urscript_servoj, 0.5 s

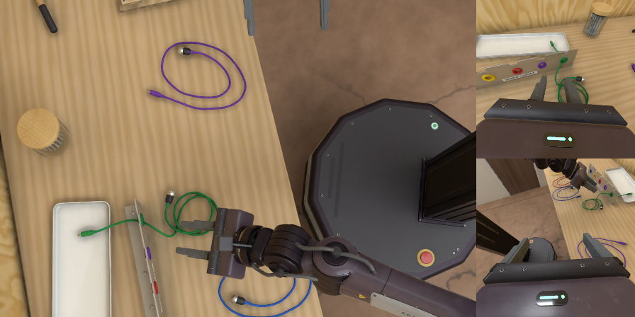R joints 86 58 -121 102 -28 38 -139, 400 -114 195, -19 78 -59, 98 18 -8, 110. L joints -14 26 -17 96 6 -24 -154, 527 251 67, 82 -3 -57, -4 -100 0, 36. Torso joints 886. Camera 440 318 1206, 1 -19 -98, -99 -12 1
servoj([1.4982, 1.0102, -2.1109, 1.7765, -0.4865, 0.6589, -2.4195]) # right
rq_move(0) # right
servoj([-0.2373, 0.4574, -0.2967, 1.6680, 0.1003, -0.4116, -2.6842]) # left
rq_move(173) # left
set_torso([0.886])

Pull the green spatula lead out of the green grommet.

servoj([1.4985, 1.0110, -2.1110, 1.7780, -0.4865, 0.6580, -2.4197]) # right
servoj([-0.1023, 0.4055, -0.3397, 1.4685, 0.0877, -0.3448, -2.6892]) # left
rq_move(191) # left
